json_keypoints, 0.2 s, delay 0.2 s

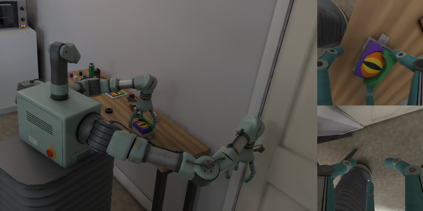R 475 -574 93, 0 4 -100, -87 -50 -2, 70, tips 0 -43 147, 38 22 147, -37 22 147. L 556 4 58, 0 4 -100, 72 69 3, 110, tips 0 57 145, 60 -35 146, -54 -32 146. Base. Camera -705 -921 971, 74 49 -46, 60 -80 11
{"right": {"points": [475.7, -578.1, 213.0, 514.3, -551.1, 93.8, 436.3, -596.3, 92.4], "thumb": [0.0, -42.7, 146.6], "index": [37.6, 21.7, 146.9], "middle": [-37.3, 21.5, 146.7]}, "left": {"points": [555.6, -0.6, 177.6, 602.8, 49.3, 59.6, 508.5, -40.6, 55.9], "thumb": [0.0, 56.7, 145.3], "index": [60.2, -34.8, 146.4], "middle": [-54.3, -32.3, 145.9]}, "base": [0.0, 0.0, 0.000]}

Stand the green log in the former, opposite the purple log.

{"right": {"points": [475.6, -578.1, 212.9, 514.3, -551.2, 93.6, 436.1, -596.6, 92.3], "thumb": [0.0, -42.9, 146.7], "index": [36.8, 21.5, 146.9], "middle": [-37.7, 21.6, 146.8]}, "left": {"points": [556.8, 2.9, 175.5, 598.7, 44.8, 55.6, 513.4, -36.7, 55.4], "thumb": [0.0, 62.0, 148.5], "index": [61.0, -35.2, 146.4], "middle": [-43.4, -21.9, 148.2]}, "base": [0.0, 0.2, 0.000]}
